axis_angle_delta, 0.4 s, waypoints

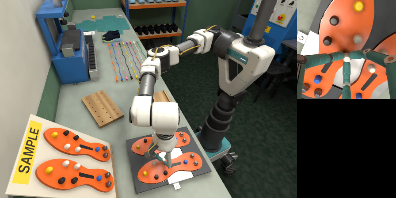R 561 182 885, -9 -4 -100, -18 -98 5, 11, tips 0 -11 199, 11 6 199, -10 6 199. Base. Camera 777 452 1529, -34 -66 -67, -90 44 2

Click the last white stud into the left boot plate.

position: 0.0 0.1 -1.0; gripper: 0.0; thumb: 0.0 0.7 -0.2; index: -1.0 -0.7 -0.4; middle: 1.1 -0.6 -0.4
base: 0.0 0.0 0.0
